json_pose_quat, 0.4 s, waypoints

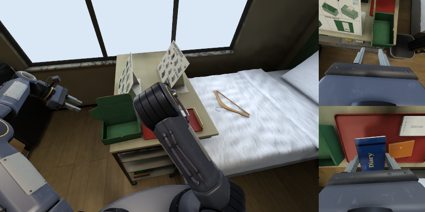R 521 -130 96, 0 0 -100, 5 -100 0, 77. L 601 301 220, 2 -61 -79, -100 -3 0, 40. Base. Head -12 47. Camera 52 -15 727, 67 -14 -73, -21 -98 0
{"right": {"position": [0.521, -0.130, 0.096], "rotation": [0.001, -1.000, -0.027, 0.000], "gripper": 0.077}, "left": {"position": [0.601, 0.301, 0.220], "rotation": [0.224, 0.680, -0.659, 0.231], "gripper": 0.040}, "base": [0.000, 0.000, 0.000], "head": [-0.210, 0.820]}

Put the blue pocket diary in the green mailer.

{"right": {"position": [0.527, -0.068, 0.125], "rotation": [0.001, -1.000, -0.023, 0.001], "gripper": 0.074}, "left": {"position": [0.601, 0.302, 0.220]}}
